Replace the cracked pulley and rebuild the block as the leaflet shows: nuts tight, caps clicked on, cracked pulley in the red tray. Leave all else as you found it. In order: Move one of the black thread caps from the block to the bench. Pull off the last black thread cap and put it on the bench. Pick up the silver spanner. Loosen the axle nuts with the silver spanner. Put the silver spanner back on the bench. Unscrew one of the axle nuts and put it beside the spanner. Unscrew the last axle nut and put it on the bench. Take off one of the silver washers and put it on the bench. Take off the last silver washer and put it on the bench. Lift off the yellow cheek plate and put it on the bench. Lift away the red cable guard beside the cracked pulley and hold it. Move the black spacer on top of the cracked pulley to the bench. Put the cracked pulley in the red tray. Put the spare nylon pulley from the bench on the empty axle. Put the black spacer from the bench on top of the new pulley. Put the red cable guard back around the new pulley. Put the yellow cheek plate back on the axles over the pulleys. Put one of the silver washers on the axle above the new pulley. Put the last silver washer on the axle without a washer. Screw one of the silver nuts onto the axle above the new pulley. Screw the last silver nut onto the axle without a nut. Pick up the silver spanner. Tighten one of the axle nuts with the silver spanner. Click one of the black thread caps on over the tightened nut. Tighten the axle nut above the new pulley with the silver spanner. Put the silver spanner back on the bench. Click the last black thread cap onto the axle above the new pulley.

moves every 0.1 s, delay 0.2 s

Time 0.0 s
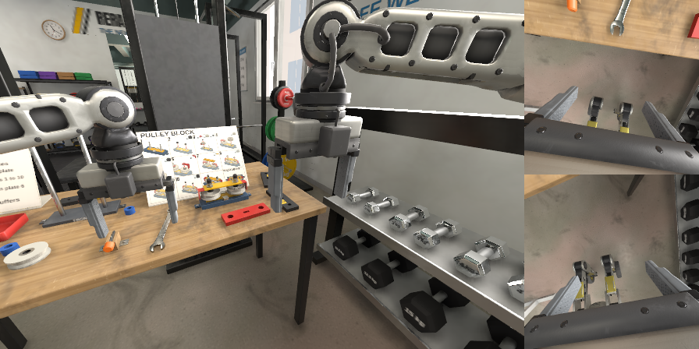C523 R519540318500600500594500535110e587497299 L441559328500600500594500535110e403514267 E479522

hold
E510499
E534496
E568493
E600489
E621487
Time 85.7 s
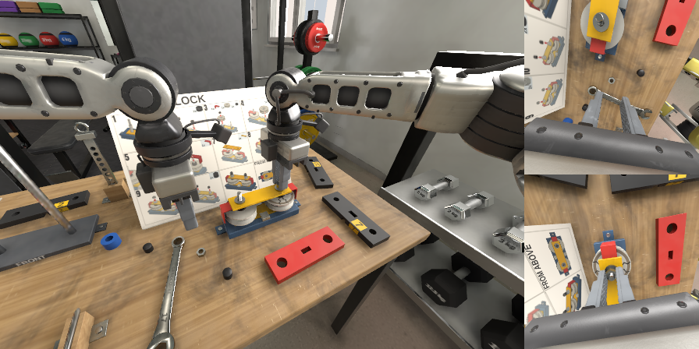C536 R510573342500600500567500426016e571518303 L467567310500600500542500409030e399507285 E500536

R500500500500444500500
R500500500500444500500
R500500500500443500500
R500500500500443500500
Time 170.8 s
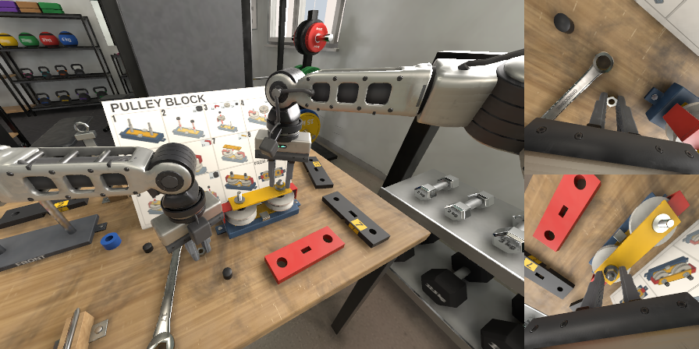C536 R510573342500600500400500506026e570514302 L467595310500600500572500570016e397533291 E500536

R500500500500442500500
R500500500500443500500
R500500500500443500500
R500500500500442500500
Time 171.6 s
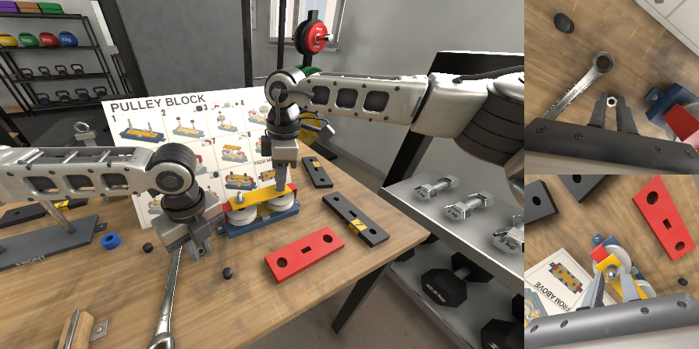C536 R510573342500600500511500401026e571519303 L467595310500600500572500570016e397533291 E500536

R500500500500442500500
R500500500500442500500
R500500500500442500500
R500500500500442500500
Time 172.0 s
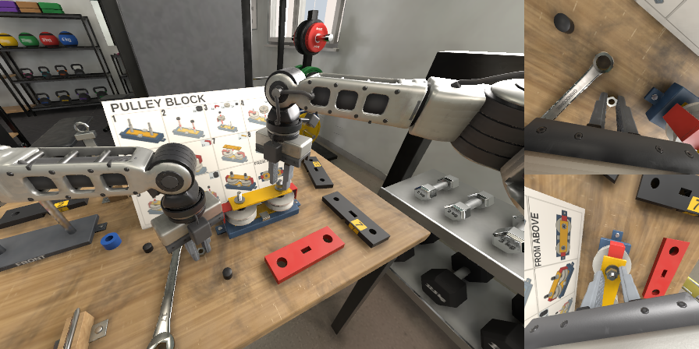C536 R510573342500600500584500445026e571520303 L467595310500600500572500570016e398533291 E500536

R500500500500446500500
R500500500500467500500
R500500500500492500474
R500500500500522500500
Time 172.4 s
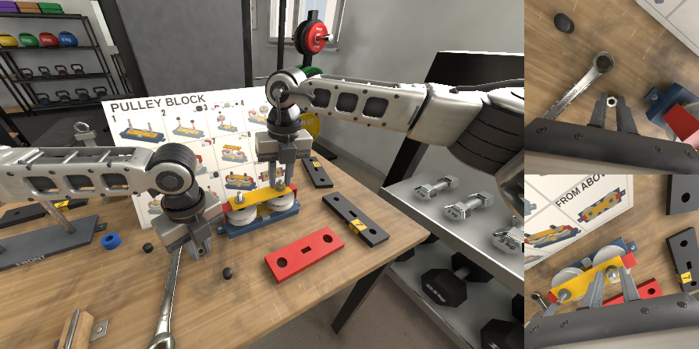C536 R510573342500600500597500524026e572523304 L467595310500600500572500570016e397533291 E500536

R500500500500546500500e500494499
R499500500500557500500
R499500500500558500500
R499500500500558500500
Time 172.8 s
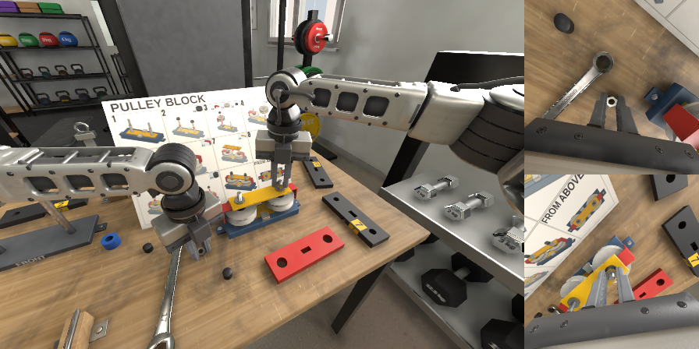C536 R510573342500600500598500480017e572522304 L467595310500600500572500570016e397533291 E500536

R499500500500558500500
R499500500500558500500
R499500500500558501500e499493499
R499500500500558501500
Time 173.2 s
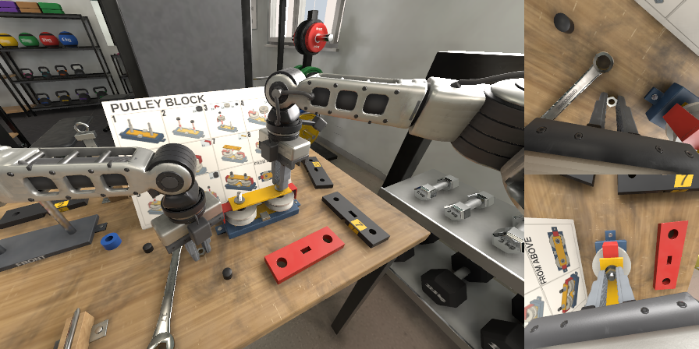C536 R510573342501600500548500412016e571520303 L467595310500600500572500570016e397533291 E500536

R499500500500558500500
R499500500500558500500
R499500501500557500500
R499500501500557500500
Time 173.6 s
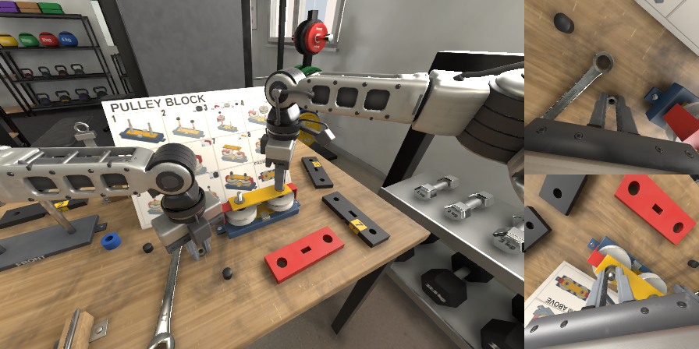C536 R510573342500600500463500407016e571518303 L467595310500600500572500570016e397533291 E500536

R499500501501558500500
R499500501501558500500e499491498
R499500501501558500500
R499500501500558500500
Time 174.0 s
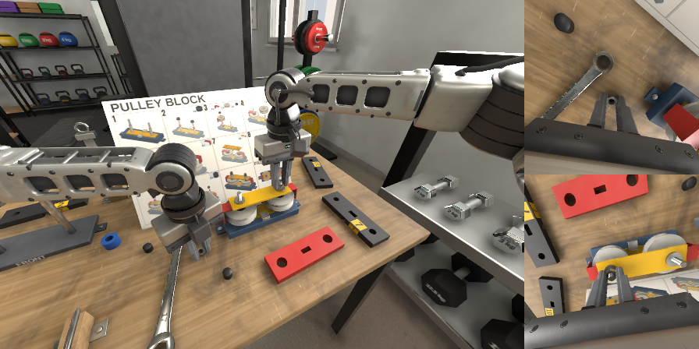C536 R510574342500600500405500468016e570516303 L467595310500600500572500570016e397533291 E500536

R499500501500558500500
R499500501501558500500
R499500501501558500500
R499500501500558500500e497490497
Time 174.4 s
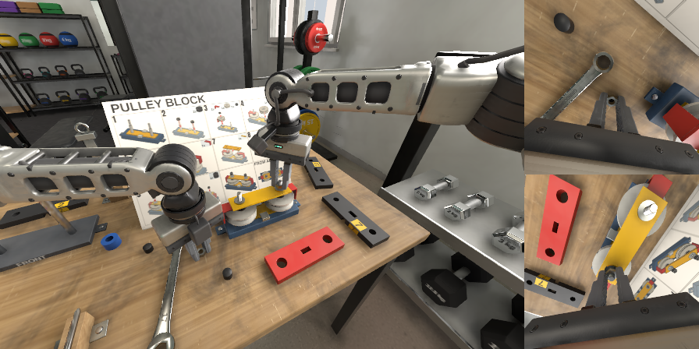C536 R510574342500600500415500552016e570513302 L467595310500600500572500570016e397533291 E500536

R499500501500558500500
R499500501500558500500
R499500501500554500500
R499500500501534500500
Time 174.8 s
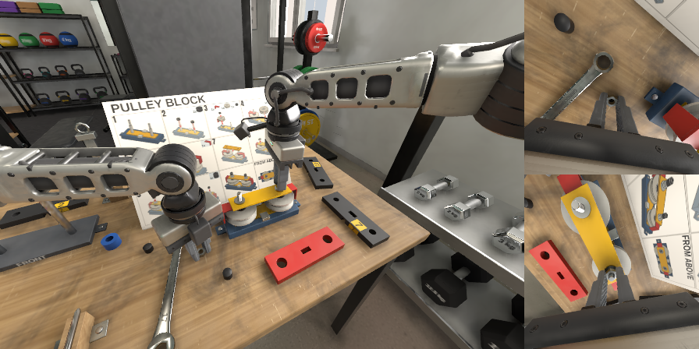C536 R510574342500600500485500599016e569509301 L467595310500600500572500570016e398533291 E500536

hold
hold
hold
R499500500500475500510 L500493500
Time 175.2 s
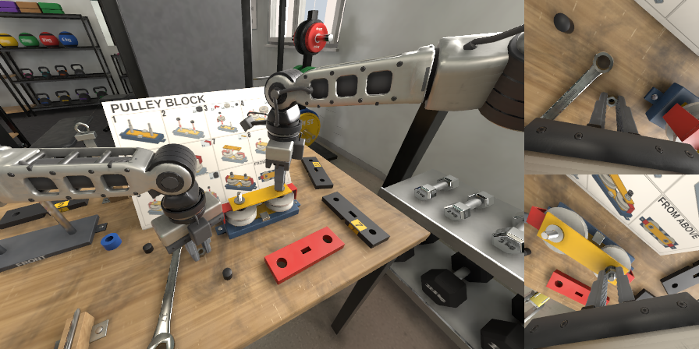C536 R510574342500600500526500597016e568507300 L467595310500600500572500570016e397533291 E500536

R499500500500451500500 L500485500
R500500501500442500500 L499476500
R501500501500442500500 L499469500500498500500
R501500500500442500500 L500465501500483500500
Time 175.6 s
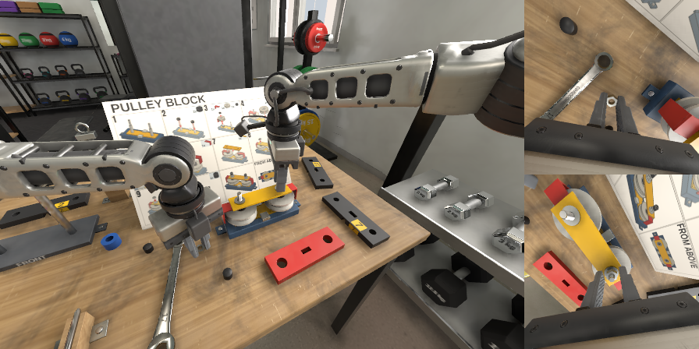C536 R510574342500600500469500595026e569510301 L467589310500600500572500570016e397531291 E500536

R500501499500442500500 L500465501500468500500
R500500500500442500500 L500468500500465500500e502481498
R500500500500442500500e501504501 L500473499500470500500e502481497
R500500500500443500500 L500480500499477500500e503487499
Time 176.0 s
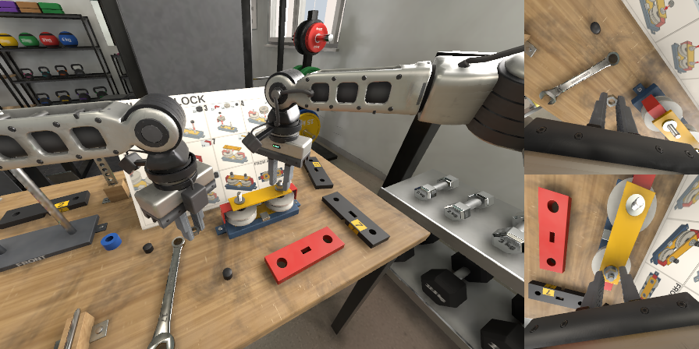C536 R510574342500600500407500537026e570514302 L466574311500600501541499591016e397523290 E500536

R500500500500443500500 L500487500499485500500
R500500500500442500500 L500494500500492500500
R500500500500442500500 L500498500
R500500500500442500500
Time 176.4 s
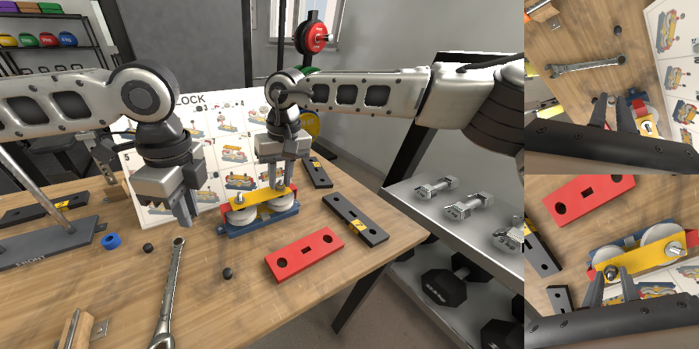C536 R510574342500600500407500464026e570515302 L466567310500600500518500598016e398519289 E500536

R500501501500442500500
R500500500500442500500
R500500500500442500500
R500500500500442500500
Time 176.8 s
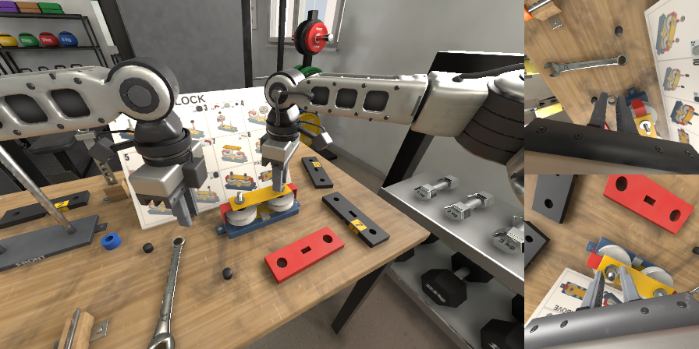C536 R510574342500600500468500405026e571518303 L466567311500600500517500599016e398519289 E500536

R500500500500442500500e501502500
R500500500500442500500
R500500500500442500500
R500500500500443500500
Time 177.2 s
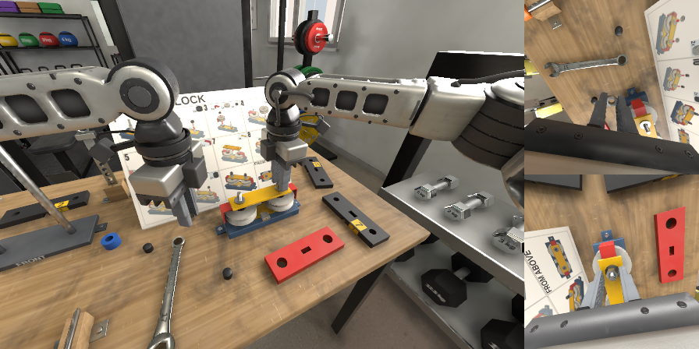C536 R510574342500600500553500415026e571520303 L466567311500600500517500599016e398519289 E500536

R500500500500443500500
R500500500500442500500
R500500500500446500500
R500501500500466500500
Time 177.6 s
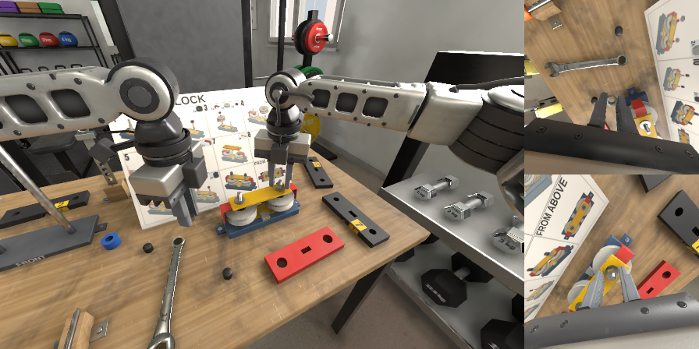C536 R510574342500600500599500485026e571522304 L466567311500600500517500599016e398519289 E500536

R500500500500492500474
R500500500500523499500
R500500500500547500500e500494499
R499500500500557500500
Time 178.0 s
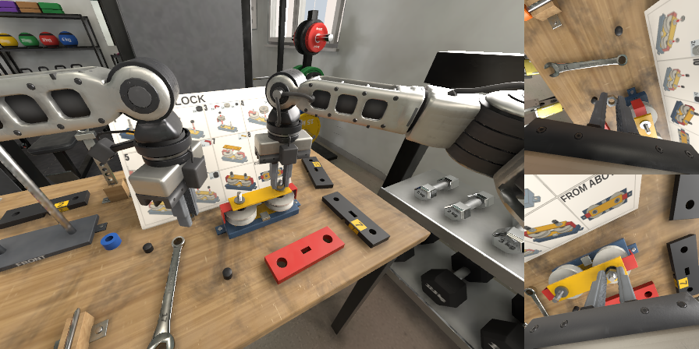C536 R510574342500600500598500519017e572523304 L466567311500600500517500599016e398519289 E500536

R499500500500558500500
R499500500500559500500
R499500500500559500500
R499500500500559500500
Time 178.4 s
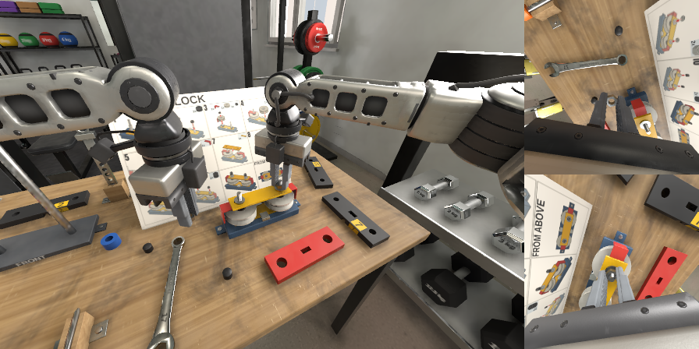C536 R510574342500600500580500440016e571521304 L466567311500600500517500599016e398519289 E500536

R499500500500559500500e499494499
R499500500501558500500
R499500500501558500500
R499500501500559500500
